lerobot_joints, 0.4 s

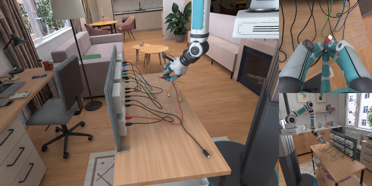R joints -46 53 129 61 -46 109, 458 193 1014, 68 -19 -71, -46 -87 -20, 9, tips 0 -13 146, 11 -4 145, 6 9 145, -7 11 146, -12 -6 145. Torso joints 943. Base. Camera 146 1029 1410, 45 -75 -48, -88 -47 -9
{"j1.pos": -46.4, "j2.pos": 52.5, "j3.pos": 129.2, "j4.pos": 60.7, "j5.pos": -45.6, "j6.pos": 108.9, "grip.pos": 6, "thumb_x.pos": 0.0, "thumb_y.pos": -13.0, "thumb_z.pos": 145.5, "index_x.pos": 11.2, "index_y.pos": -4.1, "index_z.pos": 145.0, "middle_x.pos": 6.5, "middle_y.pos": 8.9, "middle_z.pos": 145.2, "ring_x.pos": -7.1, "ring_y.pos": 11.0, "ring_z.pos": 146.1, "little_x.pos": -12.3, "little_y.pos": -5.8, "little_z.pos": 145.4, "t1.pos": 943.2, "forward.pos": 0.0, "left.pos": 0.0, "turn_left.pos": 0.0}

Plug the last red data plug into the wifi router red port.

{"j1.pos": -41.4, "j2.pos": 51.0, "j3.pos": 131.1, "j4.pos": 40.5, "j5.pos": -48.1, "j6.pos": 106.6, "grip.pos": 0, "thumb_x.pos": 0.0, "thumb_y.pos": -11.8, "thumb_z.pos": 145.0, "index_x.pos": 10.0, "index_y.pos": -3.7, "index_z.pos": 144.4, "middle_x.pos": 5.0, "middle_y.pos": 7.3, "middle_z.pos": 144.2, "ring_x.pos": -6.1, "ring_y.pos": 7.6, "ring_z.pos": 144.6, "little_x.pos": -9.7, "little_y.pos": -3.6, "little_z.pos": 143.7, "t1.pos": 943.2, "forward.pos": 0.2, "left.pos": 0.1, "turn_left.pos": 0.0}
